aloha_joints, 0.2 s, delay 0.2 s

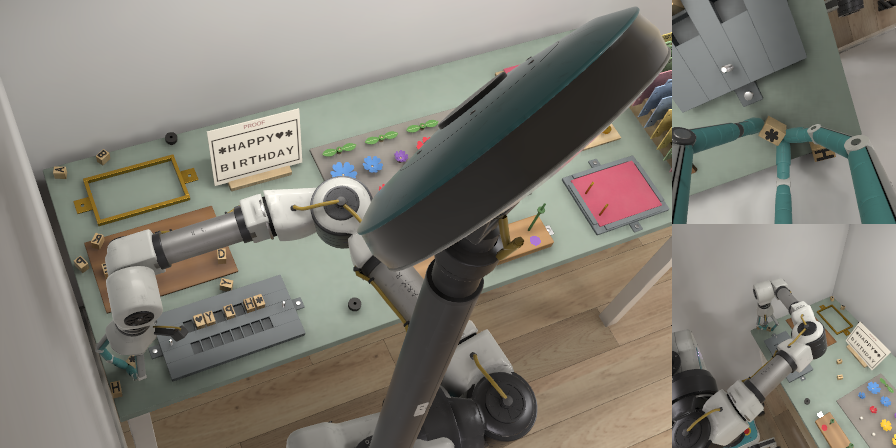R joints 101 -15 -103 77 -82 70 138, 389 308 23, 3 12 -99, -68 73 7, 16, tips 0 -31 201, 6 3 199, -6 3 199. Torso joints 289. Base. Camera -229 280 1572, 45 -24 -86, -29 -95 11
[1.769, -0.254, -1.805, 1.342, -1.435, 1.219, 2.401, 0.09, 0.000, -0.031, 0.201, 0.006, 0.003, 0.199, -0.006, 0.003, 0.199, 0.289, 0.000, 0.000, 0.000]

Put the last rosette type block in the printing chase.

[1.809, -0.183, -1.749, 1.388, -1.392, 1.283, 2.167, 0.01, 0.000, -0.027, 0.201, 0.003, -0.001, 0.198, -0.004, -0.001, 0.198, 0.289, 0.000, 0.000, 0.000]
